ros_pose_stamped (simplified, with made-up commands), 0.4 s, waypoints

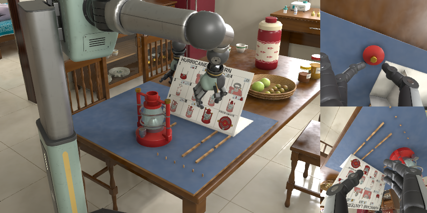R 431 -268 264, 13 35 -93, -94 34 0, 46, tips 0 -33 145, 23 31 147, 0 31 146, -23 31 147. L 635 295 90, 0 0 -100, 58 -81 0, 36, tips 0 28 145, 23 -100 131, 0 -25 146, -23 -103 129. Base. Camera -319 -1289 863, 42 79 -44, 88 -48 -3
right_pose: {position: {x: 0.4314, y: -0.2676, z: 0.2643}, orientation: {x: -0.563, y: 0.804, z: 0.110, w: 0.156}}
right_gripper: {position: 0.0463}
right_thumb: {thumb_x: 0.0000, thumb_y: -0.0329, thumb_z: 0.1451}
right_index: {index_x: 0.0230, index_y: 0.0310, index_z: 0.1466}
right_middle: {middle_x: 0.0000, middle_y: 0.0311, middle_z: 0.1464}
right_ring: {ring_x: -0.0230, ring_y: 0.0308, ring_z: 0.1470}
left_pose: {position: {x: 0.6352, y: 0.2947, z: 0.0899}, orientation: {x: 0.952, y: 0.305, z: 0.000, w: 0.001}}
left_gripper: {position: 0.0357}
left_thumb: {thumb_x: 0.0000, thumb_y: 0.0280, thumb_z: 0.1450}
left_index: {index_x: 0.0230, index_y: -0.1004, index_z: 0.1312}
left_middle: {middle_x: 0.0000, middle_y: -0.0254, middle_z: 0.1464}
left_ring: {ring_x: -0.0230, ring_y: -0.1029, ring_z: 0.1287}
base: {forward: 0.0000, left: 0.0000, turn_left: 0.000}

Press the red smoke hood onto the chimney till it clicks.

right_pose: {position: {x: 0.4313, y: -0.2675, z: 0.2643}, orientation: {x: -0.563, y: 0.804, z: 0.111, w: 0.156}}
right_gripper: {position: 0.0465}
right_thumb: {thumb_x: 0.0000, thumb_y: -0.0331, thumb_z: 0.1451}
right_index: {index_x: 0.0230, index_y: 0.0303, index_z: 0.1468}
right_middle: {middle_x: 0.0000, middle_y: 0.0314, middle_z: 0.1463}
right_ring: {ring_x: -0.0230, ring_y: 0.0309, ring_z: 0.1469}
left_pose: {position: {x: 0.6348, y: 0.2949, z: 0.0732}, orientation: {x: 0.952, y: 0.305, z: 0.001, w: 0.001}}
left_gripper: {position: 0.0358}
left_thumb: {thumb_x: 0.0000, thumb_y: 0.0282, thumb_z: 0.1451}
left_index: {index_x: 0.0230, index_y: -0.1034, index_z: 0.1283}
left_middle: {middle_x: 0.0000, middle_y: -0.0257, middle_z: 0.1465}
left_ring: {ring_x: -0.0230, ring_y: -0.1029, ring_z: 0.1290}
base: {forward: 0.0001, left: -0.0001, turn_left: 0.000}
